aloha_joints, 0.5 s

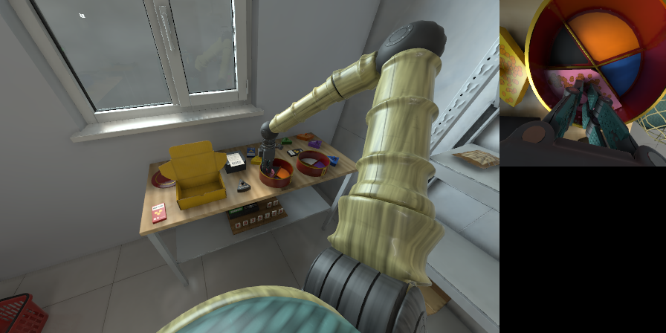R joints 152 50 -6 109 -60 -47 136, 616 -562 58, 1 0 -100, -85 53 -1, 11. Torso joints 498. Base. Camera 117 -54 639, 62 -48 -62, -62 -79 0
[2.660, 0.871, -0.101, 1.896, -1.042, -0.814, 2.381, 0.10, 0.498, 0.000, 0.000, 0.000]

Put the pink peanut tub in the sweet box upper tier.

[2.662, 0.871, -0.103, 1.896, -1.041, -0.815, 2.380, 0.20, 0.498, 0.000, 0.000, 0.000]
